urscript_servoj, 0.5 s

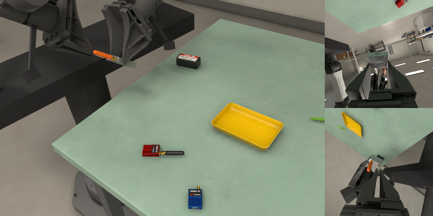R joints 18 -1 104 53 46 -95, 379 -101 225, 6 76 -65, -81 -34 -47, 8. L joints 33 9 118 -7 46 -34, 394 -36 185, 15 -92 -36, 98 8 20, 45. Camera 957 -336 566, -61 44 -66, 64 76 -9
servoj([0.3221, -0.0188, 1.8100, 0.9213, 0.7966, -1.6633]) # right
rq_move(227) # right
servoj([0.5745, 0.1608, 2.0517, -0.1267, 0.8061, -0.5884]) # left
rq_move(102) # left

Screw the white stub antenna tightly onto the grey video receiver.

servoj([0.3226, 0.0024, 1.7744, 0.9264, 0.7993, -1.4097]) # right
rq_move(255) # right
servoj([0.5756, 0.1607, 2.0518, -0.1261, 0.7998, -0.5884]) # left
rq_move(136) # left
